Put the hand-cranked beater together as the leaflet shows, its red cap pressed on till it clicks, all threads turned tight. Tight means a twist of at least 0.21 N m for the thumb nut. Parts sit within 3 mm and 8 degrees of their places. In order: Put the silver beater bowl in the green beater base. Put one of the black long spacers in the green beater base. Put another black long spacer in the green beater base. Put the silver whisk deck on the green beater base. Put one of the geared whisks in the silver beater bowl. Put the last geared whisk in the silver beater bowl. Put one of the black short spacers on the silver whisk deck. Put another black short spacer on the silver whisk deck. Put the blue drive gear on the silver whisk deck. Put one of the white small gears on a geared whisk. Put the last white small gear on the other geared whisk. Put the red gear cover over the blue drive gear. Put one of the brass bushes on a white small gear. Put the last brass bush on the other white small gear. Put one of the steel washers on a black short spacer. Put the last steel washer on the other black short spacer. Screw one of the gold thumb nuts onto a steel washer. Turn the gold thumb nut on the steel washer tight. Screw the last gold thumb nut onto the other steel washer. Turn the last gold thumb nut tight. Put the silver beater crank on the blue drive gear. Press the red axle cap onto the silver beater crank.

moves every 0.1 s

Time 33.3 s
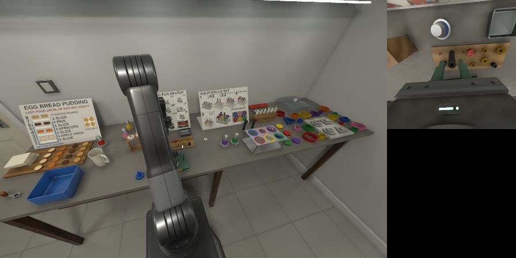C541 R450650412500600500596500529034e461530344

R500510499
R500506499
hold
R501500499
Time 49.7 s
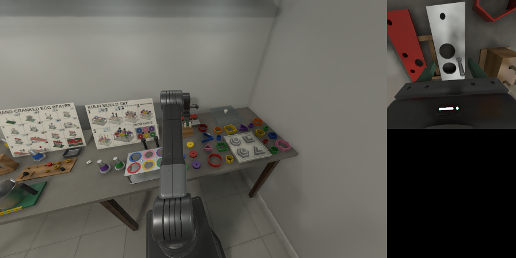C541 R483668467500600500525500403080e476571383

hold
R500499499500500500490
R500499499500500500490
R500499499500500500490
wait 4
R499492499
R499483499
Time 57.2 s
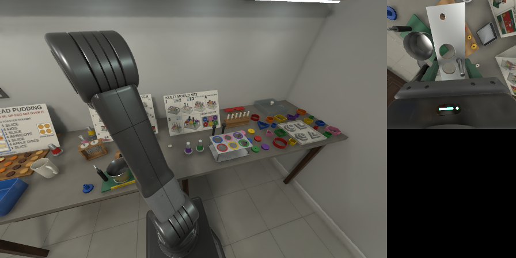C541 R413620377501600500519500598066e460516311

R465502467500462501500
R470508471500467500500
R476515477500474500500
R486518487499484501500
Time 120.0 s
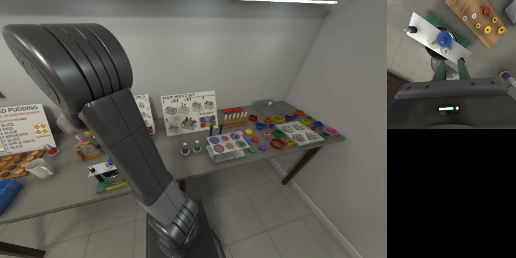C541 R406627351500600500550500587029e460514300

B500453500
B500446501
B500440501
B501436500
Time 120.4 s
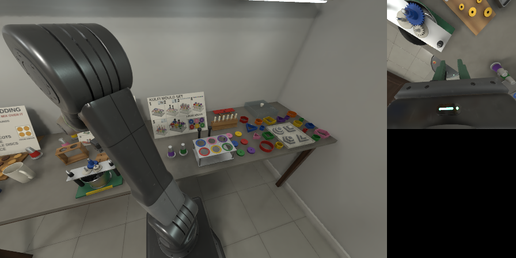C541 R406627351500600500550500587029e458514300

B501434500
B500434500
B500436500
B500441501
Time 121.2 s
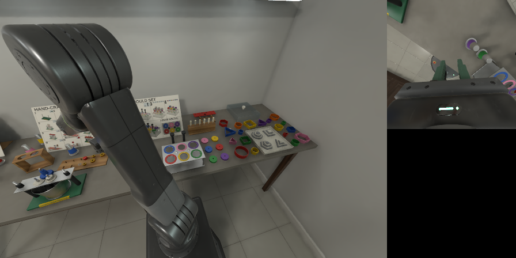C541 R405627351499600500550501587029e460514300

B500486500
hold
hold
hold
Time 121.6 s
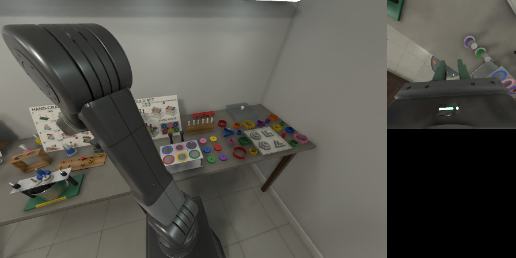C541 R406627351500600500550500587029e462514301

hold
hold
R506498503500502500511
R513497507500504500500
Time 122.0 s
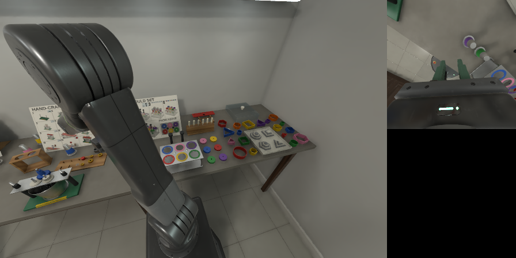C541 R407627352500600500551500586029e462514301

R525497514500506500500
R536498520500509500500
R543499525500512500500
R546499527500513500500
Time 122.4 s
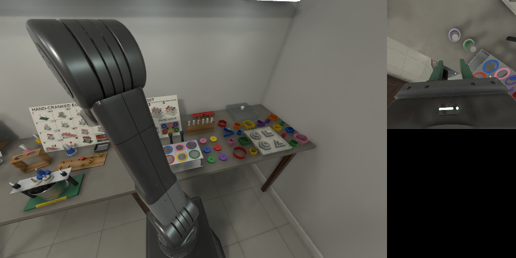C541 R423626362499600499564501577040e467513302

R547500527500513500500
R547500526501513499500
R546500527501513499500
R546500527500513499500
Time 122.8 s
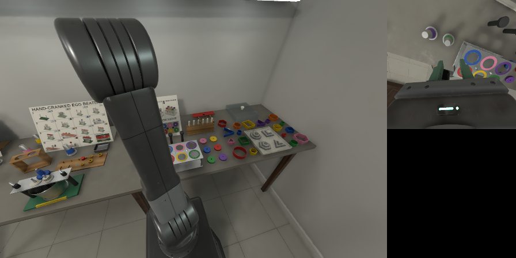C541 R440626372499600500576501565040e472513305

R547500527500513499500
R547500527500513499500
R547499527501513499500
R546499528501513499500
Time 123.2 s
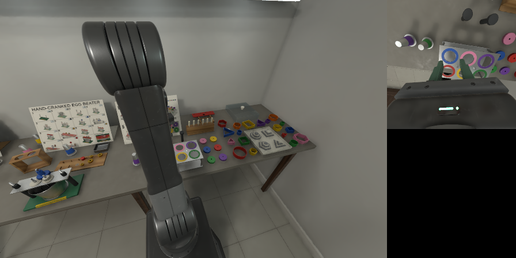C541 R462626386499600500588501547040e475514311

R546500527500513500500
R546500527500513500500
R547500527500513499500
R546500527501513499500
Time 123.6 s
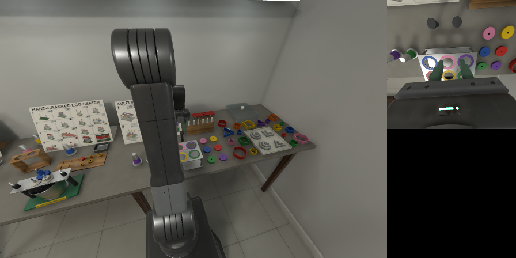C541 R482626398499600499596501528040e479516320

R546500527501513499500
R546500527500513499500
R546500527500513499500
R546499527500513499500
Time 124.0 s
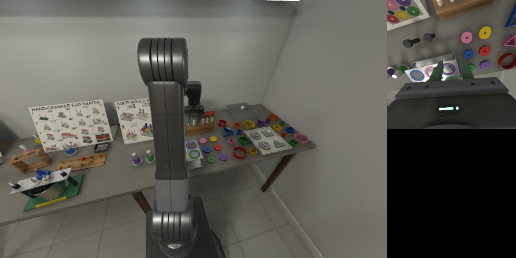C541 R499626409499600499599501512040e485520331

R545499526500513499500
R545500526501513500500
R545500526501513500500
R546499526500513499500
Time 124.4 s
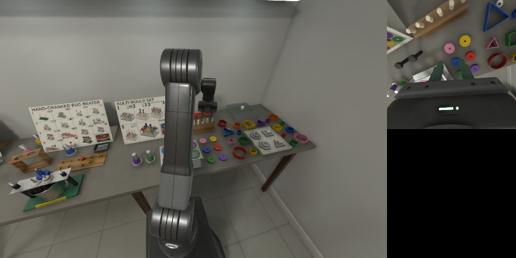C541 R522626423499600499599501489040e493527343

R545499526500513499500
R545500526501513500500
R545502525501513500500
R545505525500513499500
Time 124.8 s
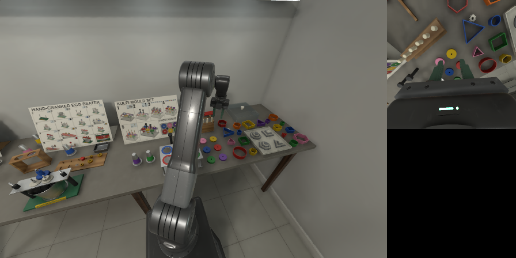C541 R541627435499600499595501470040e503536354

R544510525500513499500
R542515525501512499500
R539522523501511499500
R535528520501510500500
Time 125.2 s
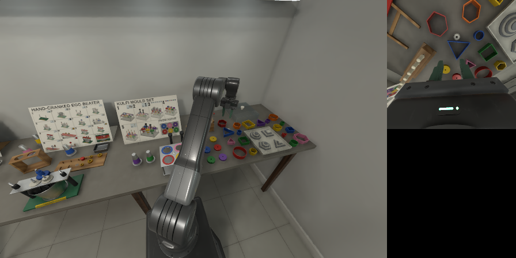C541 R559636446500600499588500453040e513552367

R529535517501509500500
R523539513500507500500
R515541508500504499500
R508539504501502499500
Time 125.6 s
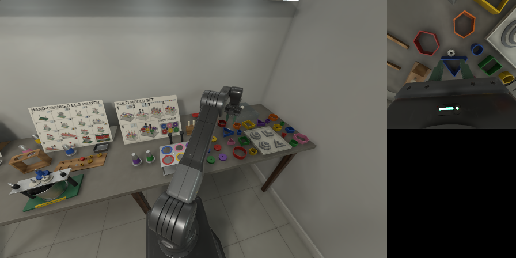C541 R568651451499600499584500446040e520569375

R503530501
R501519500
R499509499
hold
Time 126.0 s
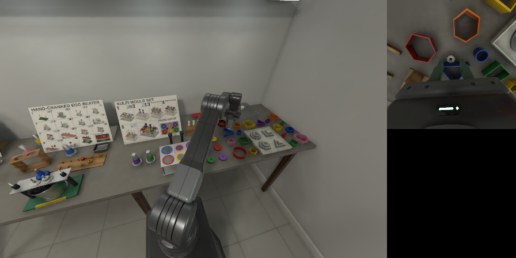C541 R569661452500600500584500445040e522573377

R499498499
hold
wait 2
R499498498
hold
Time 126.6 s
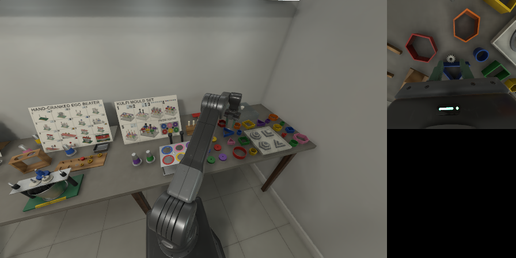C541 R569661452500600500584500445040e522573377

hold
hold
R498504499500502500497
R497509498500503500500
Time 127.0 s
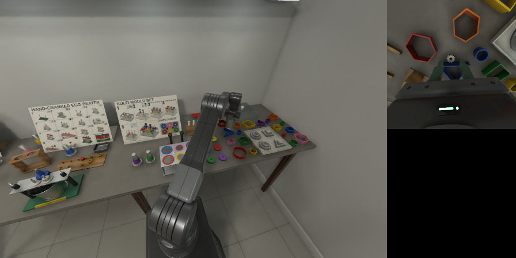C541 R569661452500600500583500444040e522573377

R497516498500503500500
R498519498500504500500
R498517499
R499511499
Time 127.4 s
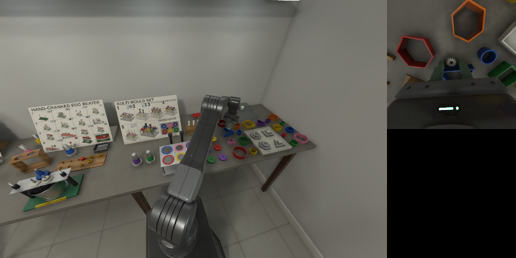C541 R568669451500600500580500440037e522576378

R499506499
R499503499
R499501499
hold
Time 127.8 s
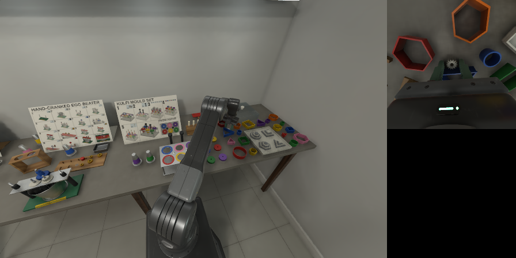C541 R568671451500600500580500440037e522577379

R500499499500500500463
hold
hold
hold
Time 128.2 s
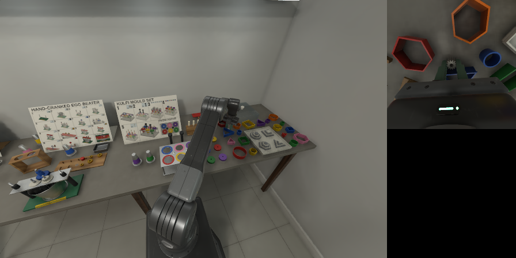C541 R568671451500600500580500440022e522577379

hold
hold
R499491499
R499483499
R499473499
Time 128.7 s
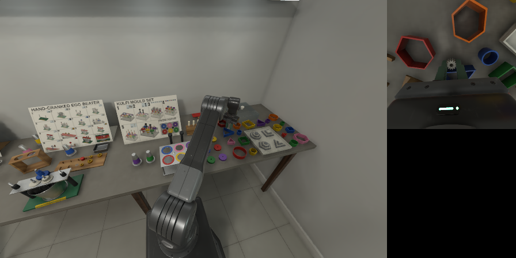C541 R568668451500600500580500440022e522576378

R499467498
R497458497
R493451496
R484447492
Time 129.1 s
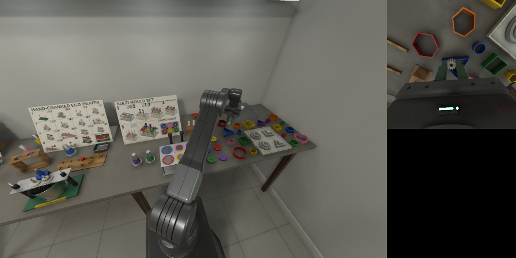C541 R567651451500600500580500440022e520567374

R475448487
R464454481
R455463477500499500500
R448473474
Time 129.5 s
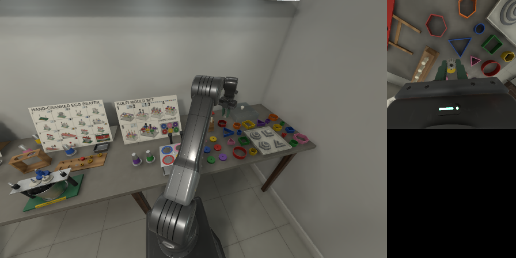C541 R555633445500600500580500440022e510548364

R444481472
R442489470
R440494470499499501500
R439497470
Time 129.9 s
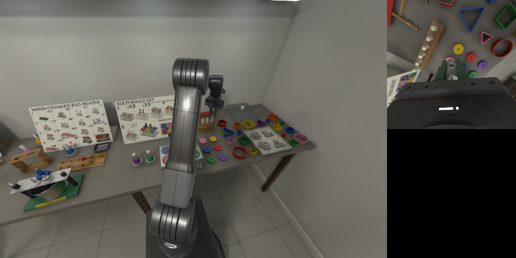C541 R531626432500600500581500441022e497532350

R439498469500499500500
R439499469500499500500
R439499469
R439499470
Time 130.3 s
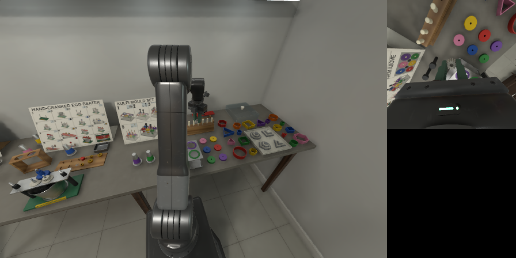C541 R505626419500600500582500442022e485523337

R440499470500499501500
R440499469
R439499469
R439499469499499500500
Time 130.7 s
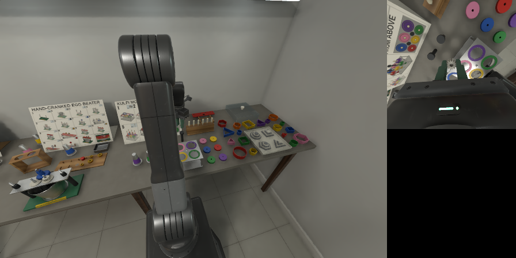C541 R475626404500600500582500443022e477518325

R440499470
R440499470500499501500
R439499470
R439499470
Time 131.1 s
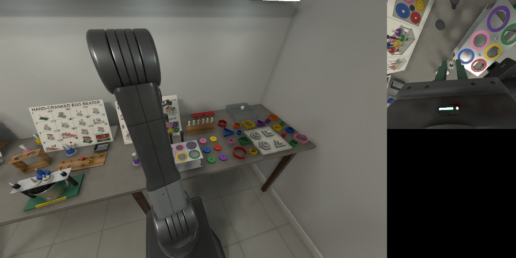C541 R452626392501600500583500444022e470516316

R439499471500499501500
R439499471
R439500470499499501500
R439500470
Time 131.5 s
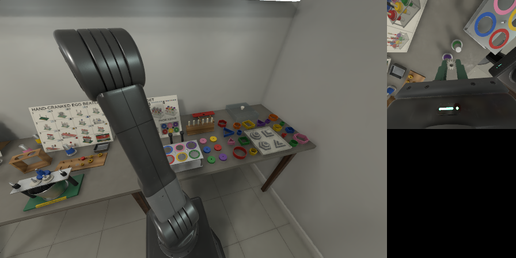C541 R423626377501600500584500445022e463516311

R439499471
R439499471500499501500
R439499471
R439499471
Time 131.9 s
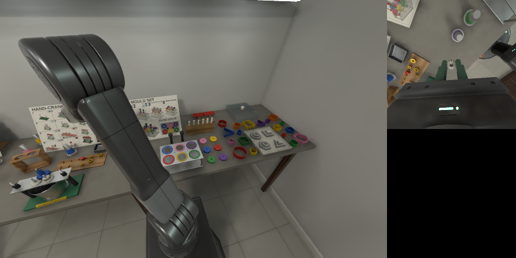C541 R397626364500600500584500446022e452518308

R439500471499499501500
R439500470
R439499471
R439499471500499501500
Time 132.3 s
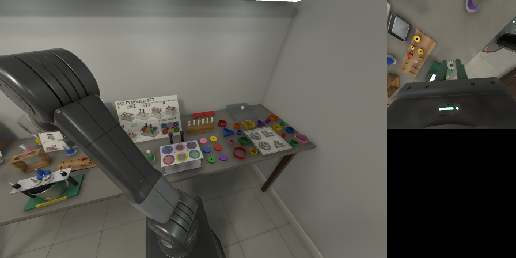C541 R371626350500600500585500447022e439523306

R439499471
R440499471
R440499471500499500500
R440500471
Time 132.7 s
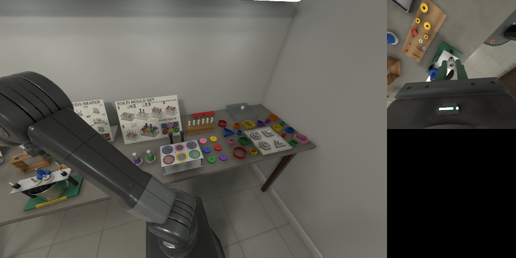C541 R344625337500600500585500448022e423532302

R441501471
R447505474
R456510478500499501500
R472513486
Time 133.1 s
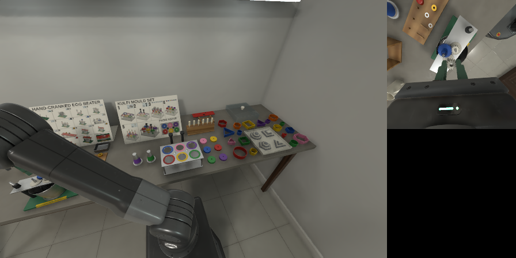C541 R321628325501600500586499449022e407546297

R488513494
R498508499
hold
hold
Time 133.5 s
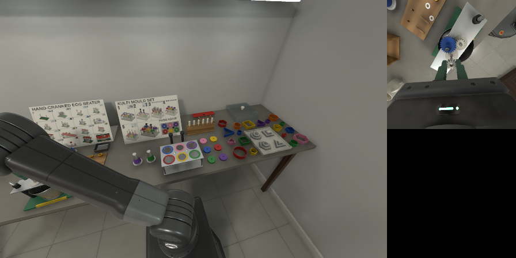C541 R318632324500600500586500449022e404549297

hold
hold
hold
R502499500
R503499500
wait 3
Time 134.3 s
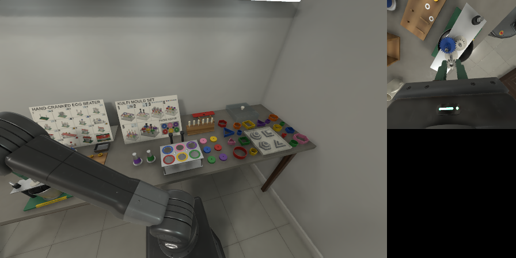C541 R318632324500600500586500449022e404549297

R501504501
R501509501
R502511501
R501509500
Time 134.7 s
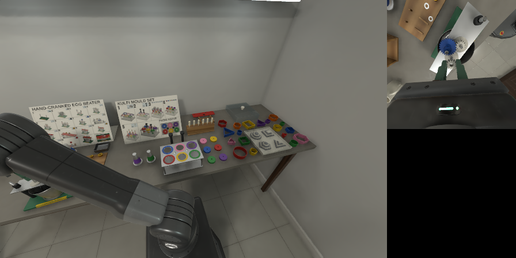C541 R319635324500600500586500449022e403550297

R501505500
hold
hold
hold
R501503499
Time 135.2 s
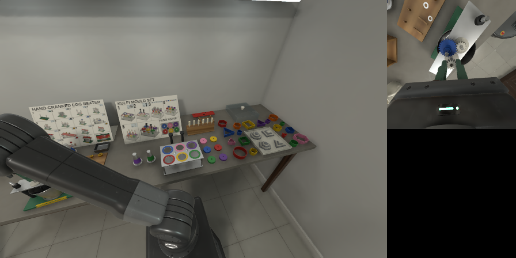C541 R318637324500600500586500449022e403550297

R501507499
R501509500
R501508500
R501505500
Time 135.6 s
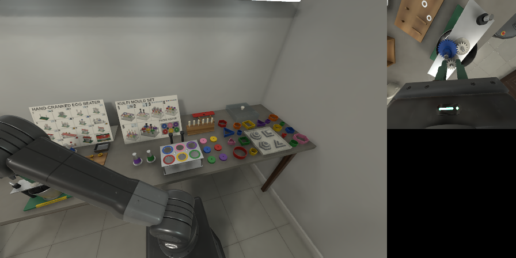C541 R318641324500600500586500449022e402552297

hold
hold
hold
R502503499
R502507499
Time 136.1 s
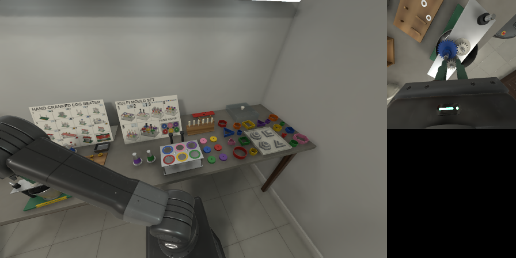C541 R318641324500600500586500449022e402552297

R501505500
R501501500
hold
hold
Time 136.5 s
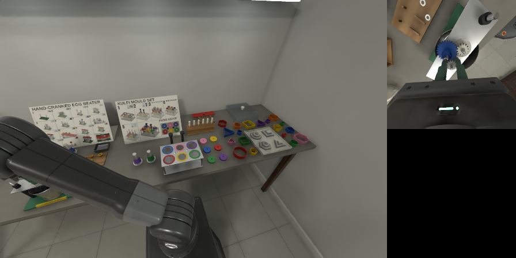C541 R319643324500600500586500449022e402552297

hold
R501499500500500500510
R501499500500500500508
hold
hold
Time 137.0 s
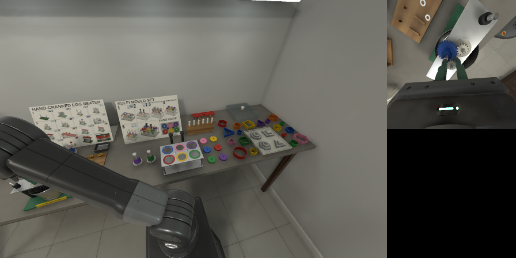C541 R319643324500600500586500449029e402552297

hold
hold
R501498499
R501494499
R501487500
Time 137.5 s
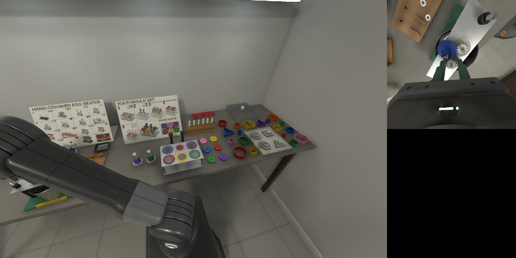C541 R319642324500600500586500449030e402552297

R501477500
R501468500
R501463500
R501464500
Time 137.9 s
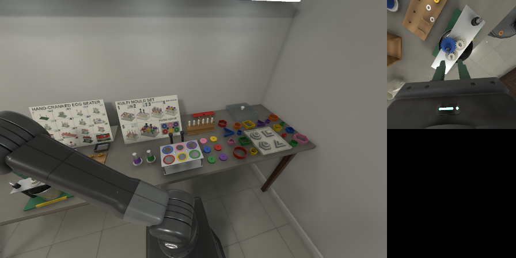C541 R318628324500600500586500449030e405549297

R501473499
R501483499
R501492500
hold
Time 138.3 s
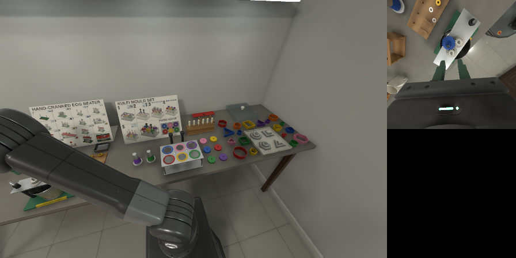C541 R318622324500600500586500449030e406547297

R502499500
hold
hold
B500494500
B501483500
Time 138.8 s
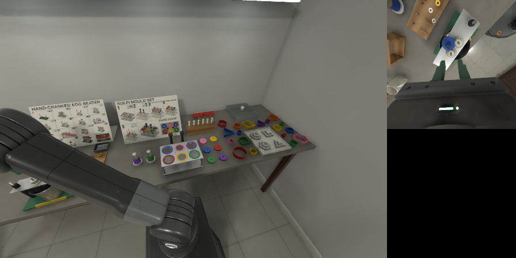C541 R319622324501600500586500449030e406547297

B502470500
B503458500
R502499500 B504449500
B505443501
